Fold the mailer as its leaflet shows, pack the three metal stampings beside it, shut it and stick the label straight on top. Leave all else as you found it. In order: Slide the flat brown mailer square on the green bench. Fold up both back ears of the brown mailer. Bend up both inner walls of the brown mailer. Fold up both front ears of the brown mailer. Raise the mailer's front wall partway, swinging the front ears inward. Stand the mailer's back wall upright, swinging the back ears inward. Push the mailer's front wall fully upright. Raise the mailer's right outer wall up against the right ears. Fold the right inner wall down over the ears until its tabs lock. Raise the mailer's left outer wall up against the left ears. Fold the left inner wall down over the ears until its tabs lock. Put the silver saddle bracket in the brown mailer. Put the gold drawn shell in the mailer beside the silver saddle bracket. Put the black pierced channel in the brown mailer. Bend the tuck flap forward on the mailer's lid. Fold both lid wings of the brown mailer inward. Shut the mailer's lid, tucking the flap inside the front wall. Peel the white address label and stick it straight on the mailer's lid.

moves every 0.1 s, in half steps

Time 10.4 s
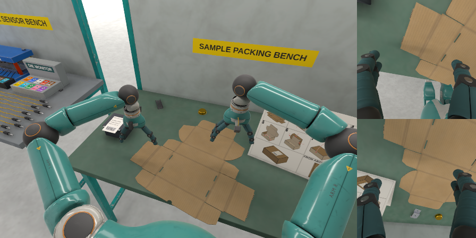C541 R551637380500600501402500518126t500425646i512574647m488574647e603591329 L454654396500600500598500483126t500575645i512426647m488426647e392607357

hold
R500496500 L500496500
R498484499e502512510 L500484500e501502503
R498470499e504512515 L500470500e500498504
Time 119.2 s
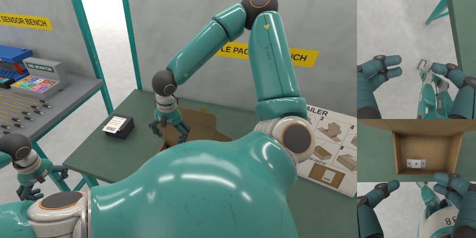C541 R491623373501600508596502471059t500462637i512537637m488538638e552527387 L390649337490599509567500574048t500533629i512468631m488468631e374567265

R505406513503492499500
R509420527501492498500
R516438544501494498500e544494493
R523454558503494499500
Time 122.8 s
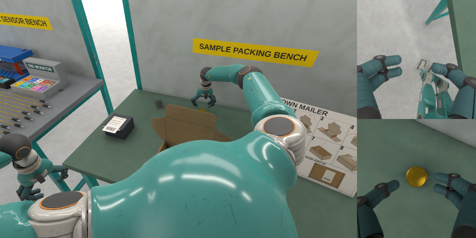C541 R536674485499598520600500507059t500462637i512537638m488538638e564591410 L390649337490599509567500574048t500533629i512468631m488468631e374567265

R498548504t500502497i500496494m500495494
R499536502t500505492i500495493m500495493
R500530500t500505493i500495494m500495494
R500520500
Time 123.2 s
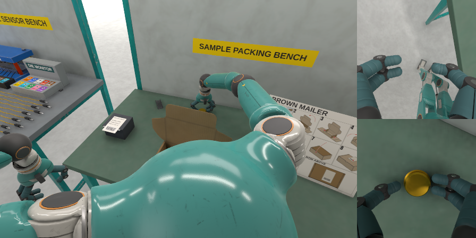C541 R535684486499598520600500507049t500466631i512532631m488532632e561598410 L390649337490599509567500574048t500533629i512468631m488468631e374567264

R500512500
R499506502t500500503i500499500m500499500
R499508502t500502504i500496499m500496499
Rt500501500i500501500m500500499
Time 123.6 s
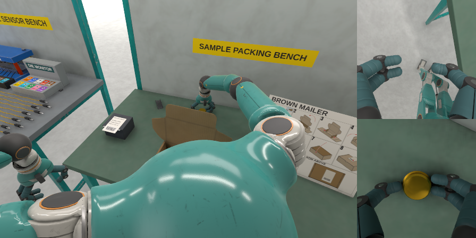C541 R535686486499598521600500506047t500467632i512531631m488531631e559600409 L390649337490599509567500574048t500533629i512468631m488468631e374567264

Rt500502499i500498500m500499500
Rt500503498i500497499m500497499
Rt500505499i500496499m500496500
Rt500509498i500493498m500493499
Rt500511496i500492497m500491497
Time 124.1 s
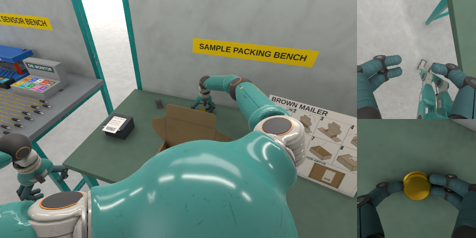C541 R536686486499598521600500506043t500469631i512528630m488530630e559600409 L390649337490599509567500574048t500533629i512468631m488468631e374567265

hold
Rt500512494i500490497m500488497
Ri500491498
hold
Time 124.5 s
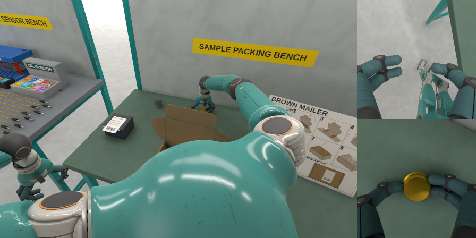C541 R535686486499598520600500507041t500470630i512526629m488530630e559600409 L390649337490599509567500574048t500533629i512468631m488468631e374567265

R500496500
R499476497502502501500
R497448492502506501500
R490426475502506501500e536412504
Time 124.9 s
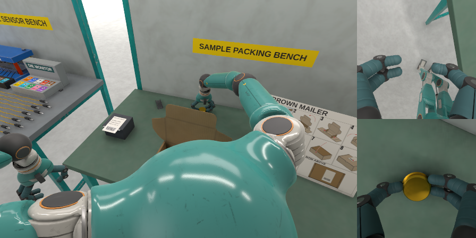C541 R535681485499598521600500505041t500469630i512526630m488530630e563594410 L390649337490599509567500574048t500533629i512468631m488468631e374567264

R485420454500506500500e538400499
R481416444501506498500e539402493
R477418438499506497500
R476414439500506500500
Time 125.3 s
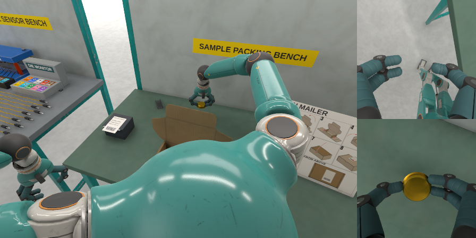C541 R531664474500597522600500500041t500469630i512526630m488530630e571574408 L390649336490599509567500574048t500533629i512468631m488468631e374567265

R476414439500506500500
R476414439500506500500
R477414438498506499500
R477414438498506499500
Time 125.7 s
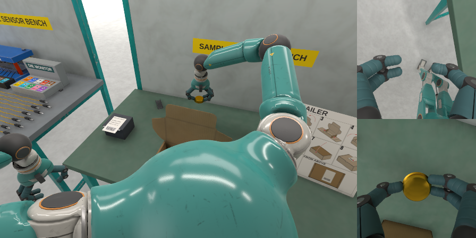C541 R526645461501597523600500496041t500469630i512526630m488530630e577559404 L390649337490599509567500574048t500533629i512468631m488468631e374567265

R476416439500506500500e508440475
R476416441501506498500e506444474
R476416439499506497500e506450474
R476414439500506500500
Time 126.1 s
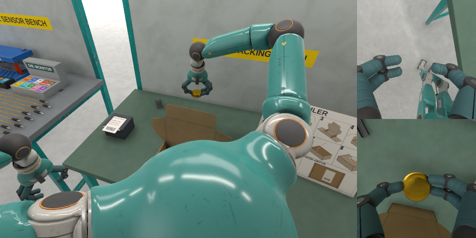C541 R521629449503597524600499492041t500469630i512526630m488530630e579547398 L390649337490599509567500574048t500533629i512468631m488468631e374567264

R475414438500506500500
R474420436500506500500
R473430433500506500500
R471440428500506500500
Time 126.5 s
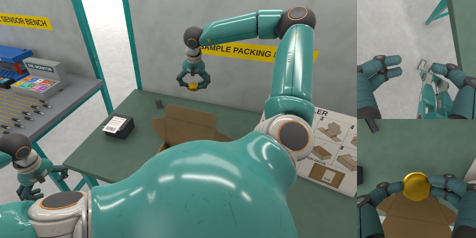C541 R515610434503597524599500487041t500469630i512526630m488530630e580538392 L390649337490599509567500574048t500533629i512468631m488468631e374567264

R469452422501506498500e486464478
R467468417501506498500e478462476
R464480411500506500500
R462496405498506499500
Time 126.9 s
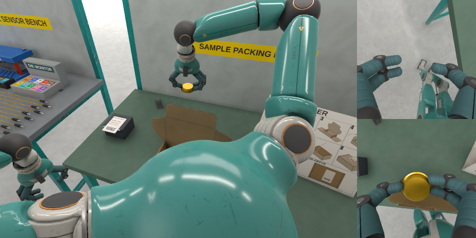C541 R508602416505597525598499482041t500469630i512526630m488530630e576530388 L390650336490599509567500574048t500533629i512468631m488468631e374567265

R462494401500504500500
R462500401500506500500
R462500401500506500500e448466474
R462504405500506500500e441466471
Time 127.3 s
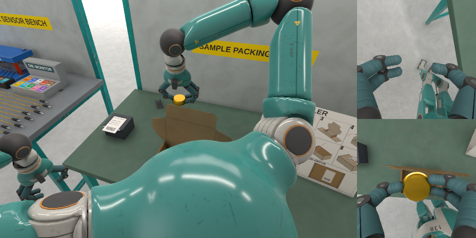C541 R500602397506597525598499479041t500469630i512526630m488530630e566524383 L390649337490599509567500574048t500533629i512468631m488468631e374567265

R466510412500506500500
R473524429500506500500
R478542445500506500500
R485558466500506500500
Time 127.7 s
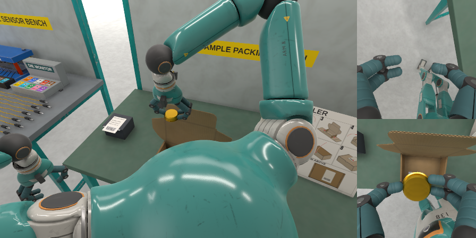C541 R493606380508596526597499475041t500469630i512526630m488530630e554520379 L390649336490599509567500574048t500533629i512468631m488468631e374567265

R493572483502504501500
R501588503502504501500e453522515
R505598512500506500500e452530521
R507604517500506500500e449538526
